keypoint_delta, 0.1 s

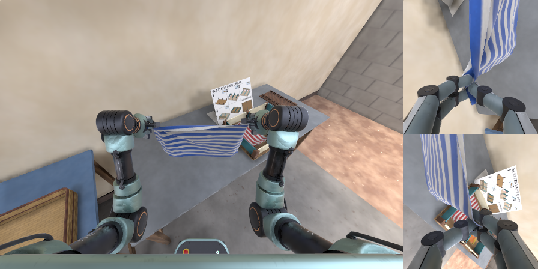R 215 411 428, -4 74 67, 0 -67 74, 0, tips 0 1 142, 12 4 147, -12 -1 146. L -233 431 429, 1 75 67, 0 67 -75, 0, tips 0 4 143, 12 -6 144, -12 -6 145. Base. Head 0 48. Camera 811, 0 74 67, 100 0 0

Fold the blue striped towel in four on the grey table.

R503513478502503496502504496t500521485i500475485m500482488 L502520479502505493502506494t500478486i500517491m500519489 B500500500
